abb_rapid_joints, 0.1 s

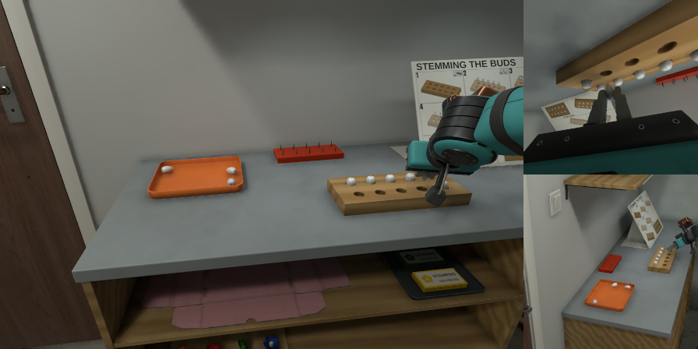R joints 8 -24 139 -53 30 71, 509 -152 863, 59 -48 -64, 63 77 0, 15. Camera 107 411 1155, 82 -37 -43, -42 -91 -3
MoveAbsJ [7.9,-23.6,139.2,-53.2,29.7,70.7], vmax, fine, tool0;
g_MoveTo 15.0;

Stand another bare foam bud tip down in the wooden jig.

MoveAbsJ [7.8,-23.2,139.8,-54.7,29.2,72.4], vmax, fine, tool0;
g_MoveTo 13.7;
